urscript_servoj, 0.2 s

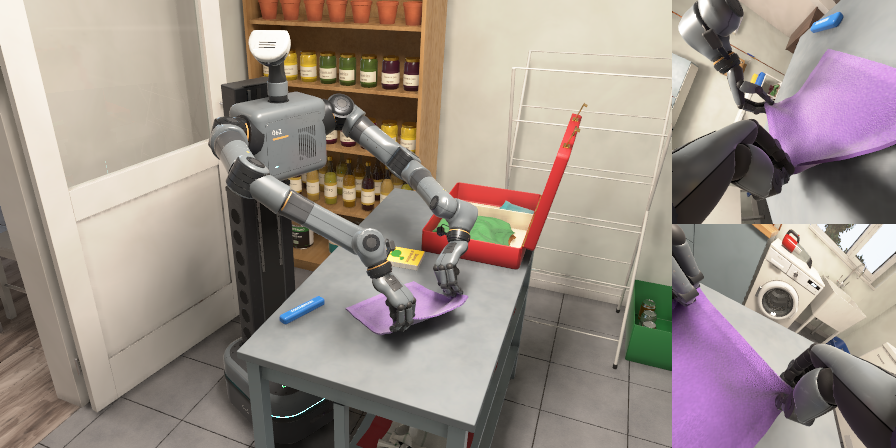R joints 80 41 -101 71 66 -38 61, 734 -139 873, -7 -1 -100, 99 8 -7, 0, tips 16 43 121, 25 59 124, 6 59 124, -13 53 121. L joints 52 28 -40 63 79 -51 -71, 732 78 872, 41 -4 -91, -7 99 -8, 0, tips 14 -47 120, 24 -50 123, 6 -58 125, -13 -49 121. Torso joints 674. Base. Camera 1565 -1035 1748, -69 58 -44, 65 76 -2
servoj([1.3959, 0.7220, -1.7630, 1.2457, 1.1463, -0.6711, 1.0662]) # right
rq_move(255) # right
set_thumb([0.016, 0.043, 0.121]) # right
set_index([0.025, 0.059, 0.124]) # right
set_middle([0.006, 0.059, 0.124]) # right
set_ring([-0.013, 0.053, 0.121]) # right
servoj([0.9022, 0.4832, -0.7062, 1.0920, 1.3711, -0.8985, -1.2390]) # left
rq_move(255) # left
set_thumb([0.014, -0.047, 0.120]) # left
set_index([0.024, -0.050, 0.123]) # left
set_middle([0.006, -0.058, 0.125]) # left
set_ring([-0.013, -0.049, 0.121]) # left
set_torso([0.674])
set_base([0.000, 0.000, 0.0000])

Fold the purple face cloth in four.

servoj([1.3959, 0.7241, -1.7634, 1.2487, 1.1437, -0.6708, 1.0684]) # right
set_thumb([0.021, 0.065, 0.110]) # right
set_index([0.024, 0.042, 0.117]) # right
set_middle([0.006, 0.051, 0.120]) # right
set_ring([-0.013, 0.054, 0.121]) # right
servoj([0.9017, 0.4848, -0.7060, 1.0936, 1.3700, -0.8984, -1.2379]) # left
set_thumb([0.020, -0.066, 0.110]) # left
set_index([0.022, -0.037, 0.116]) # left
set_middle([0.006, -0.048, 0.120]) # left
set_ring([-0.013, -0.050, 0.121]) # left
set_base([0.000, 0.000, -0.0004])
